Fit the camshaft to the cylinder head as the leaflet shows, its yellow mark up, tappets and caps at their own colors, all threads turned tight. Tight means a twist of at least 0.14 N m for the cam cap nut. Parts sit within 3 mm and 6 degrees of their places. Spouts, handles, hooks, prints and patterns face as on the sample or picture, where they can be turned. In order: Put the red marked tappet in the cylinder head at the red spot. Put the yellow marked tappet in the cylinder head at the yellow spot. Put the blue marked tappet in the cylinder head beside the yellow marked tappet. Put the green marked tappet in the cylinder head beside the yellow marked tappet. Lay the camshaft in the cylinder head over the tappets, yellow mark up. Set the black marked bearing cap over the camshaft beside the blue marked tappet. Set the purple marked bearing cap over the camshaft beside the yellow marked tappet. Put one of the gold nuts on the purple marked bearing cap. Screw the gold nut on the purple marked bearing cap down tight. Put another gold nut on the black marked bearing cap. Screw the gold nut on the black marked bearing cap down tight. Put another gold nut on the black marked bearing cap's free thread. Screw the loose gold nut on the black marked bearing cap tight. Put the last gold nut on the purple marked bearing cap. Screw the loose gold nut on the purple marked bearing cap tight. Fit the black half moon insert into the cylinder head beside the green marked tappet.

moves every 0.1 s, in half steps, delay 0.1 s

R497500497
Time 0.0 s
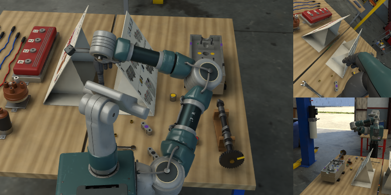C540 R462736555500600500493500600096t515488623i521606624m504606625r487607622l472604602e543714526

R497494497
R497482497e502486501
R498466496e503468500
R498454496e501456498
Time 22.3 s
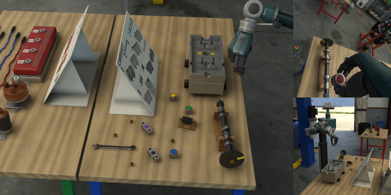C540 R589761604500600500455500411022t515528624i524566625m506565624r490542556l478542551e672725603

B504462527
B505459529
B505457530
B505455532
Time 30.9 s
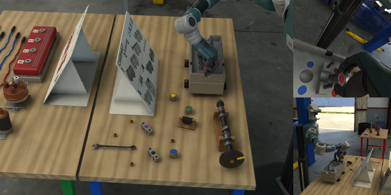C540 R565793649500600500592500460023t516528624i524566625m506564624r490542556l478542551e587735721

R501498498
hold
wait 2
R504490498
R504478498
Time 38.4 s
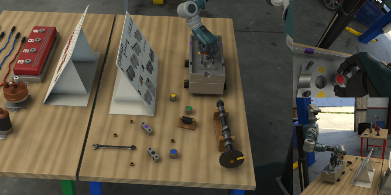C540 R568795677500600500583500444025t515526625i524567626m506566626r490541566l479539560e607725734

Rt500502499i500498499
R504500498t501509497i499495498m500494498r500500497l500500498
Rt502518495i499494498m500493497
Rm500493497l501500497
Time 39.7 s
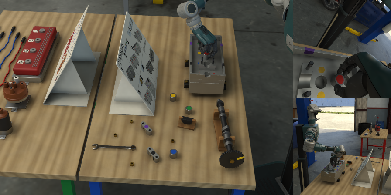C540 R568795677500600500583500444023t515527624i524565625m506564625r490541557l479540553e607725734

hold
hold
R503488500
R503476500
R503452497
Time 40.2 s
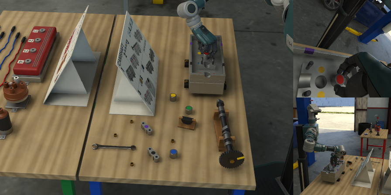C540 R568794677500600500583500444023t515527624i524565625m506564625r490542556l478541551e608724735

R502434491500498500500
R501426464500494500500
R497430433500488500500e457512480
R493444407500484500500e431520464
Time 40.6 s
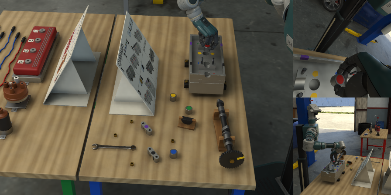C540 R568780672500600500585500447023t515527624i524565625m506564625r490542556l478541551e604724733

R491466394501482498500e415530449
R493510404501482498500
R495550424500486500500
R500570456
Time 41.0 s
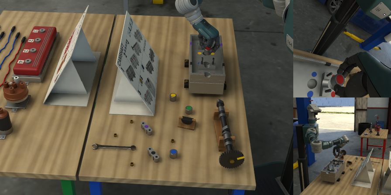C540 R565777652501600500591500458023t515527624i524565625m506564625r490542556l478541551e588732722

R503572484499498502500
R504554498
R503534500
R501514498
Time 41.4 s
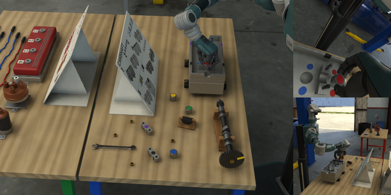C540 R565791649500600500592500460023t515527624i524565625m506564625r490542556l478541551e588736721

hold
hold
hold
R506502489513500506500
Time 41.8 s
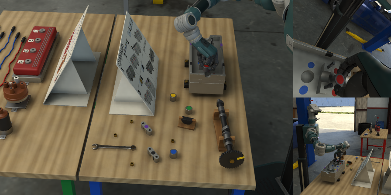C540 R565792649500600500591500460023t515527624i524565625m506564625r490542556l478541551e588736721

R510508482527500511500
R511510478528500510500
R508510484521500506500
R506510489512500504500
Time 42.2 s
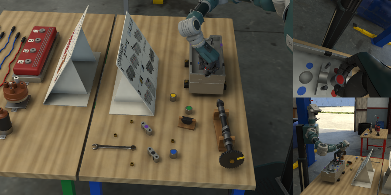C540 R566794646494598517591512461023t515527624i524565625m506564625r490542556l478541551e582739715

R506508492
R505508494500500500500
R504508493498500499500m499494498r500501500l500501500
R503506497490500497500
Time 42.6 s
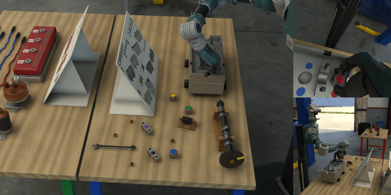C540 R567795646494598519591513461023t516526624i524565625m507564625r490542556l478541551e582739714

R500506500481500495500
R499508504475502493500
R496510507474502491500
R499514507
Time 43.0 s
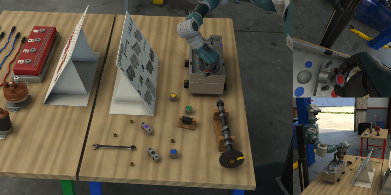C540 R566796646499600503592502460023t515527624i524565625m506565626r490543556l478542551e586739718

R500518503494500498500
hold
R503510500
hold
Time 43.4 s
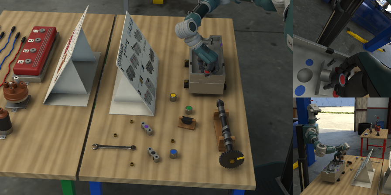C540 R566798646500600500592500460023t514528623i524565625m506566626r490543556l478542551e587739719

hold
R503498500
R503488500
R502476501m500490496
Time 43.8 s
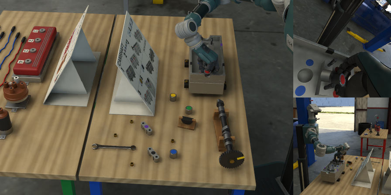C540 R566797647500600500592500460023t515528624i524565625m506566626r490543556l478542551e587739719

R500468503t502512497i499494498m500491496e502482507
R499474507m500491497e504482508
R497482510t501513497m500492497
Ri499494499
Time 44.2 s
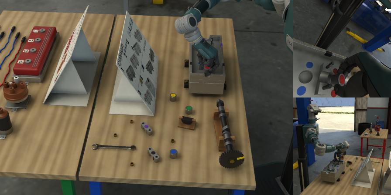C540 R566792648500600500592500460023t516527624i524565625m506565625r490543556l478542551e587736720

R500496503
Rt501515496m500492497
Rt501516496i499493498m500491497
R503498497
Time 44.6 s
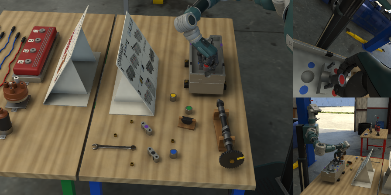C540 R565792649500600500592500460023t516527624i524565625m506565626r490543556l478542551e587736721

R503490497
R503480497
R503460500
R503442505497500500500
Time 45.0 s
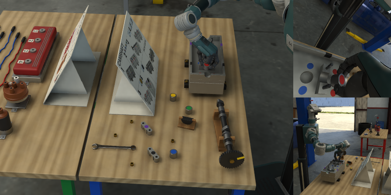C540 R565788649500600500592500460023t516527624i524565625m507565626r490543556l478542551e587735721

R507430523490500502500
R510434547483500502500
R513470575473500504500
R515512592468500505500
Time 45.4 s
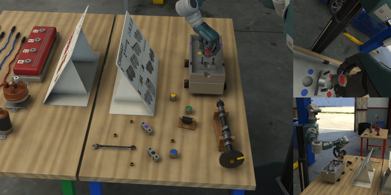C540 R566776658498599488592497460023t516527624i524565625m507565626r490543556l478542551e598728729

R514538597465500505500
R510548588468500505500
R508554563478500505500
R507554536487500503500
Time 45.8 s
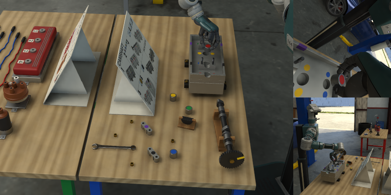C540 R568786675495594466592491461023t516527624i524565625m507565626r490543556l478542551e613719737

R504542514
R503528503
R503512497
hold
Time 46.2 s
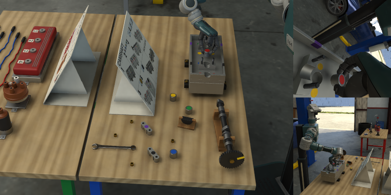C540 R569792677495593464592491461023t516527624i524565625m507565626r490543556l478542551e613720737

R503498500
hold
hold
R503502497
R503508497
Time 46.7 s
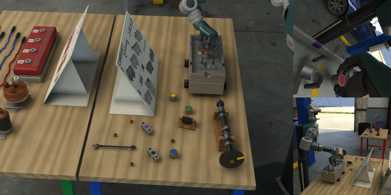C540 R569793677494593465592491461023t516527624i524565625m507565626r490543556l478542551e613720737

R501512498
R501512498
R503510500
R503510500t500512497i499495499m499493498
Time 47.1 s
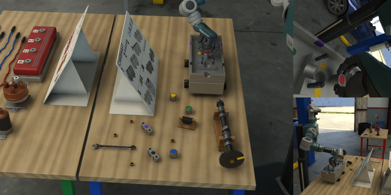C540 R569795677495593465592491461023t516527624i524565625m507565626r490543556l478542551e612721737

Rt500504499i500498499m500498499
Rt500499500i500501500m500501500
R503498497t500499500i500501500
Rt500498500i500502500m500502500
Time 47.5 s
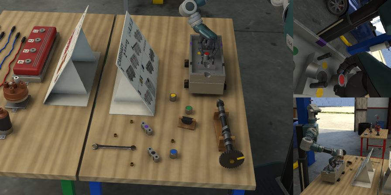C540 R569796677495593465592491461026t516525624i524566625m506566626r490543556l478542551e612721737

Rt500498500i500503500m500502500
Rt500495500i500506500m500507500r500499501l500499501
Rt500491500i500510500m500510499r500497503l500500503
Rt500493500r500498506l500499504
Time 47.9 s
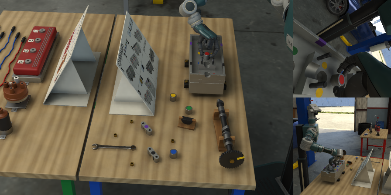C540 R569796677494593465592491461037t515520624i524572625m506573626r490541557l478542552e612721737

Ri499505500r500499504l501498505
Rr500500503
Rr500500502l501499502
Rr500500502l500500502
Rr500500502
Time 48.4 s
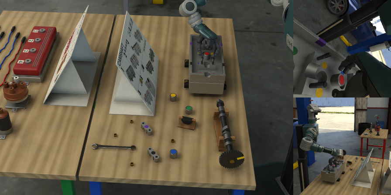C540 R569796677494593465592491461046t515516624i523577625m506578625r490540564l478540558e612721737

Rr500500502
Rr500500502l501500501
Rr500500502
hold
R503492500l500499501
R503482500
R503466497
